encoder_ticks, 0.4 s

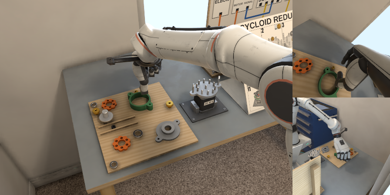R joints -2 20 91 -37 43 32, 748 -18 41, 1 1 -100, 90 -43 1, 19, tips 24 38 154, 24 95 157, 9 62 105, -14 57 94, -30 55 85. Torso joints 300. Camera 107 315 635, 65 -35 -67, -53 -85 -7
2029,2273,3084,1628,2543,2413,19,24,38,154,24,95,157,9,62,105,-14,57,94,-30,55,85,300

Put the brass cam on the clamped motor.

1952,2360,2955,1386,2859,2736,19,24,38,154,24,96,156,9,61,105,-14,57,94,-30,55,85,300
